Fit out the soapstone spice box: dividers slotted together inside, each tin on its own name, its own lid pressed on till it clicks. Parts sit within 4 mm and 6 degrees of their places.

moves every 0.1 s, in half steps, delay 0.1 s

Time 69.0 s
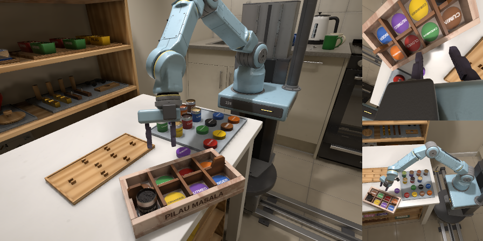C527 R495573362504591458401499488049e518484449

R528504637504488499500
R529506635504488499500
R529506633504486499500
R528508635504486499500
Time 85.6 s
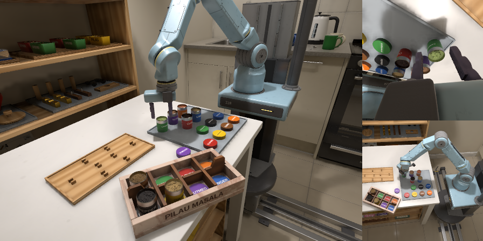C527 R489578414501600498400501491050e521470464

R496504524
R499502511502500500500
R499500504
R499500502
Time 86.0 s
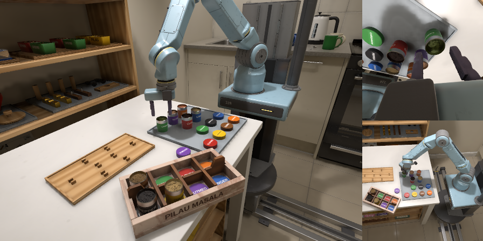C527 R488579421501600500400501491050e521469468

hold
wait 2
R498512499500500502500
R496524499
R496532499
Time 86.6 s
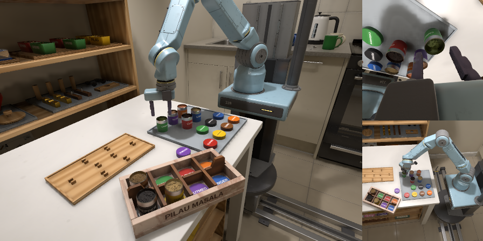C527 R488580421500600500400500491050e521470467

R496532499
R496524499
R498512499500500500460
R498502500500500500460
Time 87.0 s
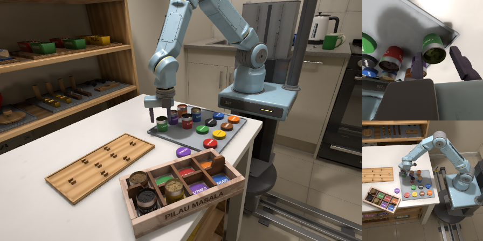C527 R487586421500600500400500490049e518473465

R500500500500500500460
R500500500500500500460
R500500500500500500490
R500500500500500500490
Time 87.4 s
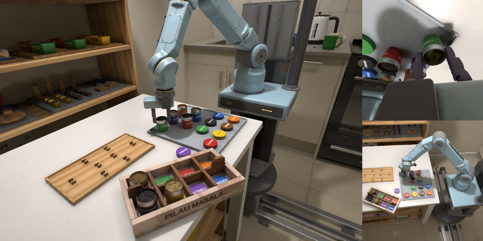C527 R487586421500600500400500490040e518474465

R500500500500500500490
R500498500
R500494498
R502484491
R503474479
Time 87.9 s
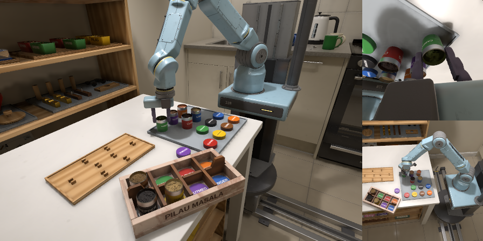C527 R487586421500600500400500491040e518473465

R507468445
R508466409
R513470386
R512472375
